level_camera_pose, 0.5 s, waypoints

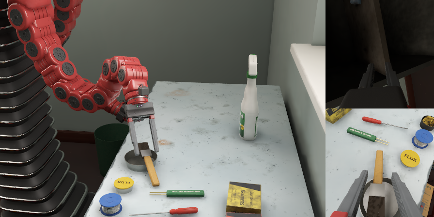R -61 579 999, 17 74 -64, -96 0 -26, 46. L -110 850 1680, 82 47 -33, -44 88 18, 20. Camera 1526, -1 41 91, 100 2 0
R485645500517574436404500474046 L473712670582547467456588518020

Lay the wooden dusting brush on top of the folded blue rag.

R487654493518574435404500473044
